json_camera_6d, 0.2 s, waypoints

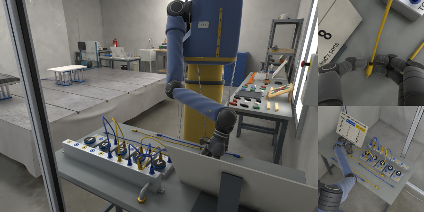R 205 302 911, -31 94 15, -11 -19 97, 19, tips 0 -21 158, 15 20 160, -15 20 160. Base. Camera 605, 0 -94 -34
{"arm": {"position": [0.205, 0.302, 0.911], "rotation": [-0.943, -0.287, -0.167, -0.114, -0.195, 0.974], "gripper": 0.019, "thumb": [0.000, -0.021, 0.158], "index": [0.015, 0.020, 0.160], "middle": [-0.015, 0.020, 0.160]}, "base": [0.000, 0.000, 0.000]}

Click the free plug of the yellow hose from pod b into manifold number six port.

{"arm": {"position": [0.205, 0.301, 0.911], "rotation": [-0.943, -0.287, -0.167, -0.114, -0.195, 0.974], "gripper": 0.012, "thumb": [0.000, -0.018, 0.158], "index": [0.015, 0.015, 0.160], "middle": [-0.015, 0.015, 0.160]}, "base": [0.000, 0.000, 0.000]}
